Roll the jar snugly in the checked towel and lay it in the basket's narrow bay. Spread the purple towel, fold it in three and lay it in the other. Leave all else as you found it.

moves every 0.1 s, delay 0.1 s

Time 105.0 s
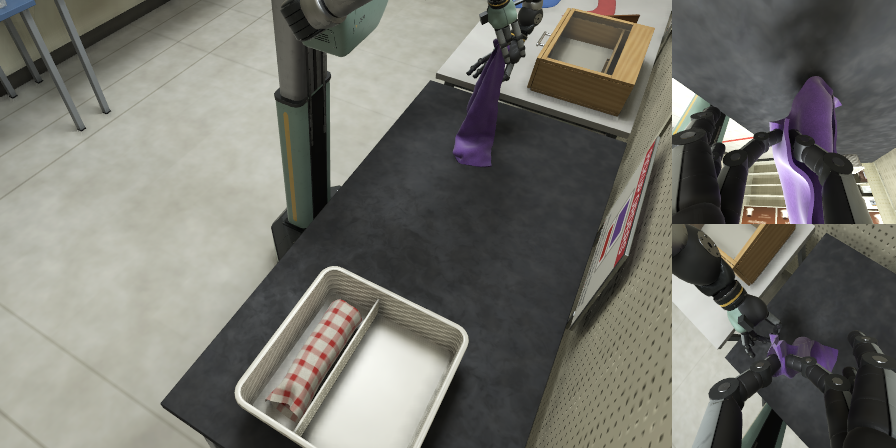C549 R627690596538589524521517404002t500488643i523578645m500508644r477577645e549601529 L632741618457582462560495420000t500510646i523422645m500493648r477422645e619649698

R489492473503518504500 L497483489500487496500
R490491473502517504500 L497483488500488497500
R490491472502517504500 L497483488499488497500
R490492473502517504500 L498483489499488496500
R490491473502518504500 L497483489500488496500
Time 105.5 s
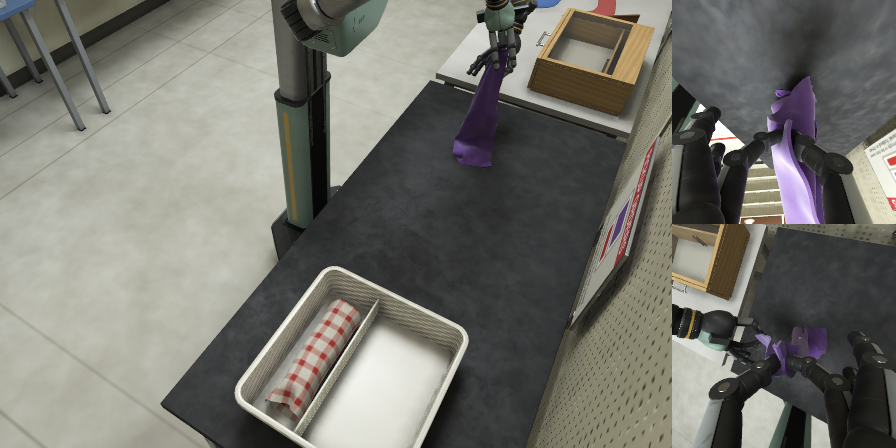C549 R623686581538591517487523404002t500488643i523578645m500508644r477577645e543599520 L631732612473584454577490437000t500510646i523423645m500493648r477422645e614649707

R490491473502517504500 L497482488500488496500
R491491472503517504500 L498480486500489495500
R492491472503517503500 L500478485501491495500
R494491471502518502500e489496492 L501475483502492495500
R496491471502518500500e489496492 L502472481503493494500e509485485
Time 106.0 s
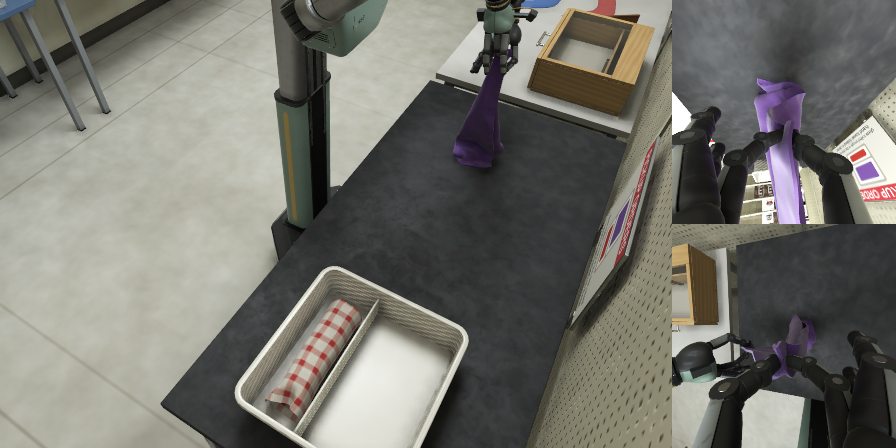C549 R619681566536593510455526415002t500489643i523578645m500508644r477577645e536598513 L632721605491587451587483454000t500510646i523423645m500493648r477422645e612647709

R496490471502518499500 L503470479503495493500
R497490470502518499500 L504467477503497492500t500486493
R499490470502518498500 L506465476504498492500
R500489470502517497500 L507463476505498492500
R500489469501518497500 L507463475505498492500
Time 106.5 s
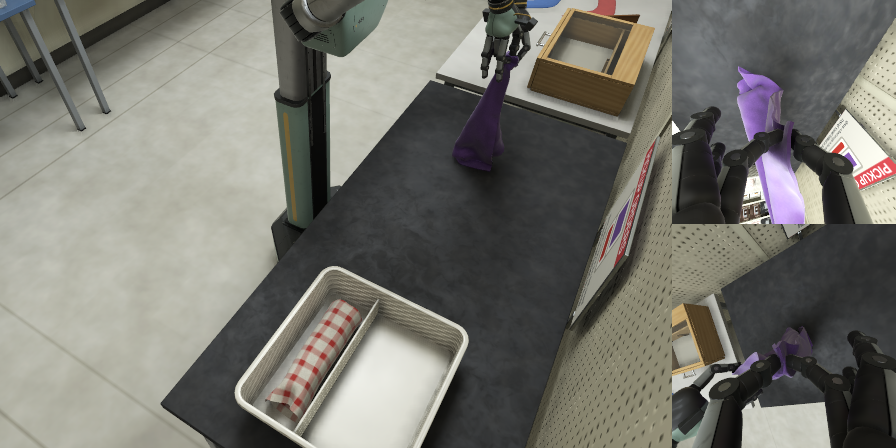C549 R618676549540592501429531436002t500489643i523578645m500508644r477577645e530597507 L636705593506590456587474459000t500510646i523423645m500493647r477422645e618638699

R500489469501518497500 L506462474505499491500e508470463
R500489470502518497500 L506463475505499491500e504468463
R500489470502518497500 L506462475505499491500e499462463
R500489470502518497500 L506463476505499492500e492455464
R500489470502518497500 L506462475504499491500e486453463
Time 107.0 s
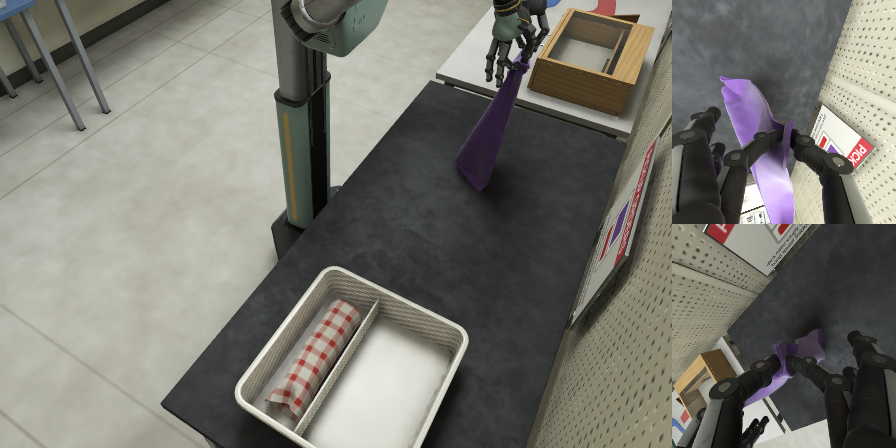C549 R620671532543590490414537465002t500489643i523578645m500508645r477577645e525596503 L641685579522591465583464458000t500511646i523423645m500493647r477422645e621621680

R500490470501517497500 L507464476504498491500e483458463
R503489471501517496500 L509465476504498491500e484466464
R506490472502517495500m500485493 L511468477503499491500e482470465
R511493473503516494500 L515474478502499491500e484477469
R515495474502515493500 L519478478500499491500
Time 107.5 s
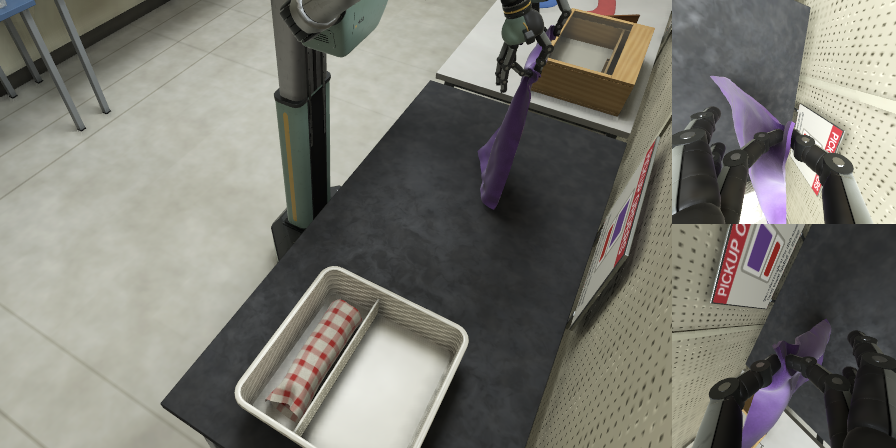C549 R622666516544587480410544495002t500489643i523578645m500508645r477577645e523596502 L647667566537589472578454457000t500511646i523423645m500493647r477422645e612599661

R521495476502515492500 L523483478499499491500
R526496478503514490500 L528488478498499490500
R530498479503513488500 L531493479496500490500
R533499479502512487500 L533497480495500491500
R534500479502512487500e517512504 L535499480494500491500
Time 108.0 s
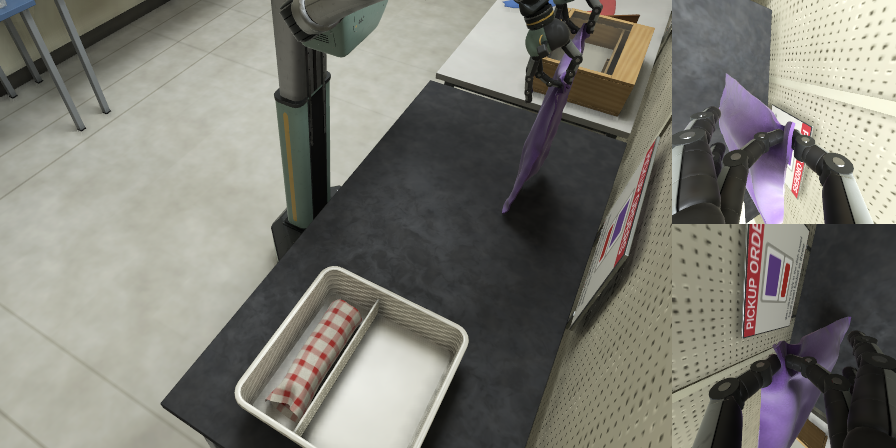C549 R636664502553580471422559521001t500489643i523578645m500508645r477577645e527601501 L663660554551580470569440460000t500511646i523423645m500493647r477422645e609596648

R534500481502512486500 L534500481494500490500
R528499485501509488500 L527500485496500492500
R518499491501506492500 L518500490497500494500
R508498495 L509498495
R501498499500501498500
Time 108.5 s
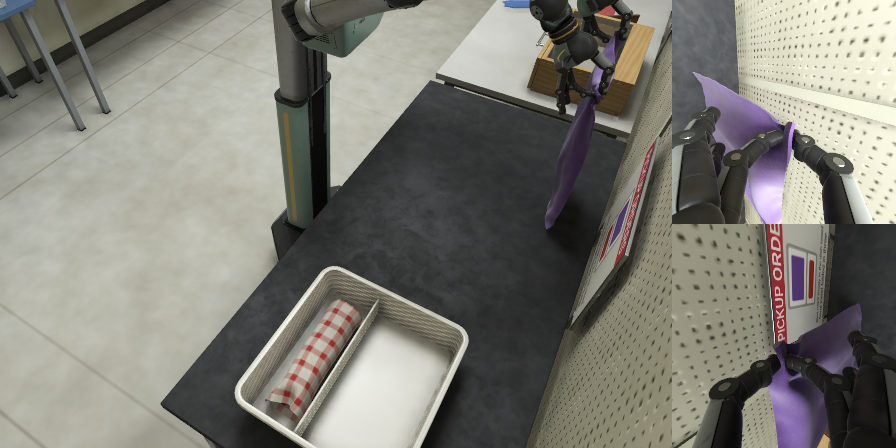C549 R652664493561570464439571535001t500489643i523578645m500508644r477577645e534606503 L678660545561570464561429464000t500511646i523423645m500493647r477422645e612601642

hold
hold
hold
hold
L500500501
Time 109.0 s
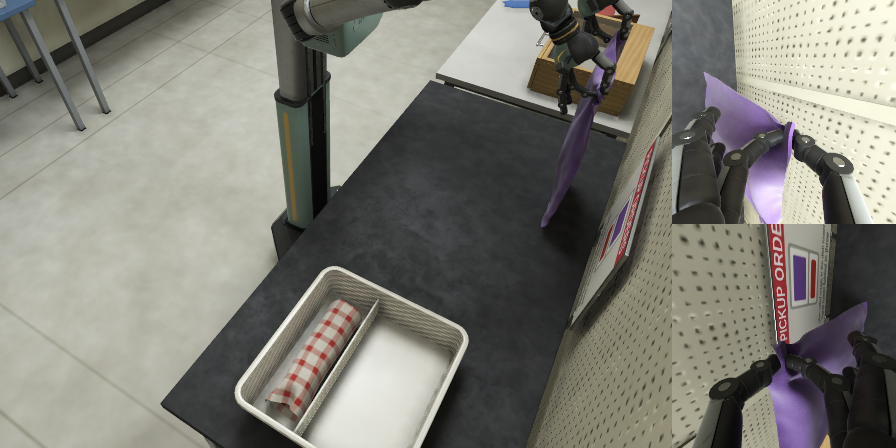C549 R652664493562570464440572535001t500489643i523578645m500508644r477577645e535607502 L678660545562570464560429465000t500511646i523423645m500493647r477422645e612602641

R499499502
hold
hold
L499499501
hold
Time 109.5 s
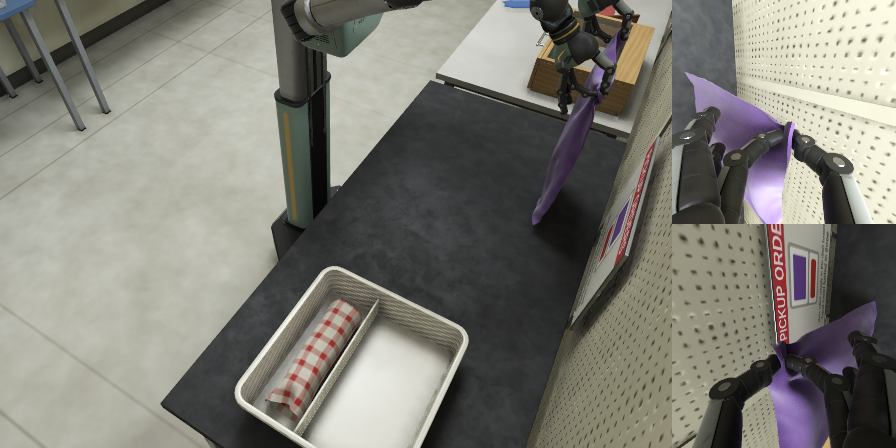C549 R652664493562570464440572535001t500489643i523578645m500508644r477577645e535607503 L679660545562570464560429465000t500511646i523423645m500493647r477422645e612602642

hold
hold
hold
hold
R492504504501500501500 L492504505500500501500
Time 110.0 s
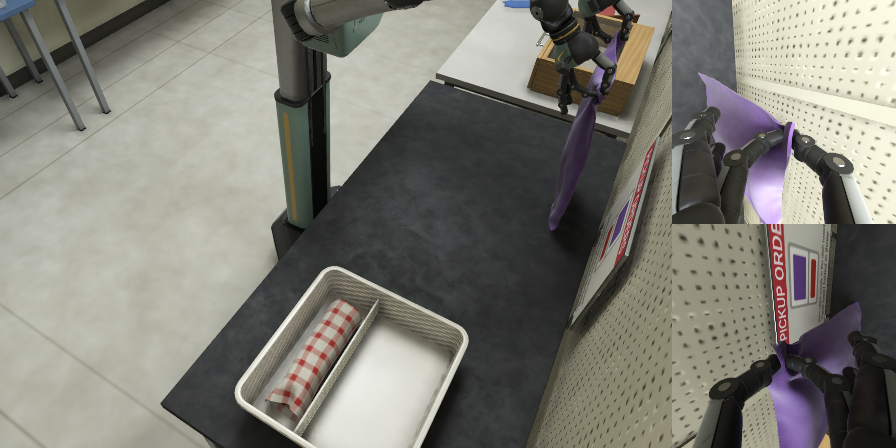C549 R652664493562570464440572535001t500489643i523578645m500508644r477577645e535607503 L679660545562570464561429465000t500511646i523423645m500493647r477422645e612602642

R485511508502500503500 L484511509501500503500
R476518514503500506500 L474519514503500505500
R469524518504500508500 L467525519504500507500
R465528520505500508500 L464529521505500508500
R465529520505500508500e494504492 L463530521505500509500
